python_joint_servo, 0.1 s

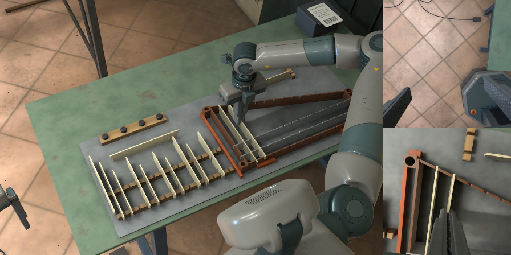R joints 114 61 -122 111 -83 76 57, 544 -393 45, 0 0 -100, -21 -98 0, 2. L joints 129 61 -109 112 -67 97 -130, 505 364 238, 0 0 -100, 0 -100 0, 128. Torso joints 630. Base. Camera -139 324 1257, 49 -38 -79, -61 -79 0
right.servo_j([1.988, 1.071, -2.130, 1.931, -1.452, 1.330, 1.001])
right.gripper.move(0.002)
left.servo_j([2.246, 1.057, -1.908, 1.952, -1.178, 1.692, -2.277])
left.gripper.move(0.128)
torso.move(0.630)
base.move(0.000, 0.000, 0.000)

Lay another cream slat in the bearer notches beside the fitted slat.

right.servo_j([1.969, 1.077, -2.132, 1.933, -1.467, 1.308, 1.001])
right.gripper.move(0.000)
